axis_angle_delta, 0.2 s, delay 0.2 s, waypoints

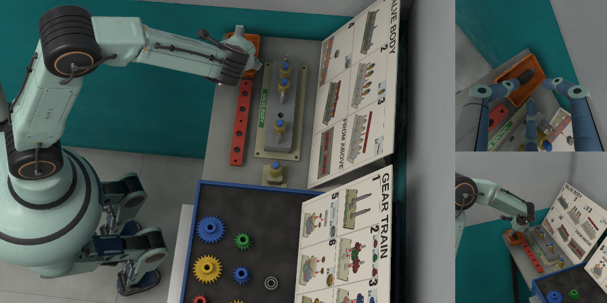R 499 74 91, 33 55 -77, 94 -10 33, 45, tips 0 -30 146, 26 15 147, -27 15 146. Base. Camera 170 -748 1458, 13 39 -91, 92 -40 -4

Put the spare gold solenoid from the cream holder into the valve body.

position: -1.0 -6.2 3.5; rotation: -0.58 0.16 -0.80 16.4; gripper: 4.6; thumb: 0.0 0.0 0.0; index: 0.0 -0.1 -0.1; middle: 0.0 0.0 0.0
base: -0.1 0.0 0.0
